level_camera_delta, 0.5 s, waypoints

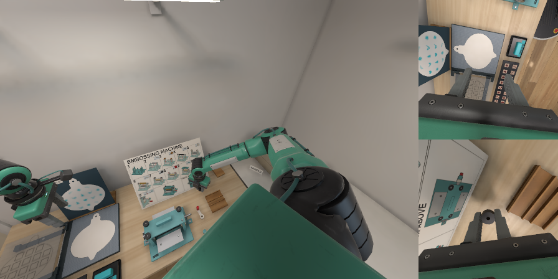R -51 793 463, 0 100 1, 89 1 -45, 23. L -495 510 207, 0 100 0, 43 0 -90, 59. Base. Camera 843, 0 66 75, 100 0 0

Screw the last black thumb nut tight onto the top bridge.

R488412461500432499477 L500500500500500500500 B500500500
